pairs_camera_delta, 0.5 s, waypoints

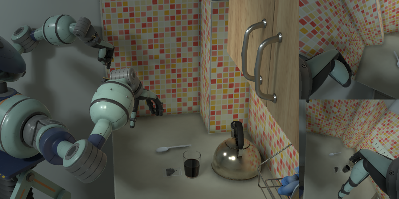R -20 63 1609, 3 90 44, 64 -36 68, 96, tips 15 -12 123, 21 106 124, 4 106 125, -13 107 122. L -176 -138 1960, 3 90 44, -64 36 -68, 0, tips 27 -46 84, 17 -49 125, 6 -44 76, -10 -40 69. Camera 1065, -4 -90 -44

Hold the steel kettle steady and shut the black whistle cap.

R: position x=+32 y=+8 z=+19 rotation rx=+2.0 ry=+5.7 rz=-1.1 grip=-12 thumb thumb_x=+0 thumb_y=+11 thumb_z=+1 index index_x=+0 index_y=-11 index_z=+1 middle middle_x=+0 middle_y=-11 middle_z=+0 ring ring_x=+0 ring_y=-10 ring_z=+0 | L: position x=+9 y=+7 z=+0 rotation rx=+1.3 ry=+0.8 rz=-1.6 thumb thumb_x=-5 thumb_y=+2 thumb_z=-4 index index_x=+0 index_y=+1 index_z=-1 middle middle_x=+0 middle_y=+0 middle_z=-1 ring ring_x=+0 ring_y=+0 ring_z=-2
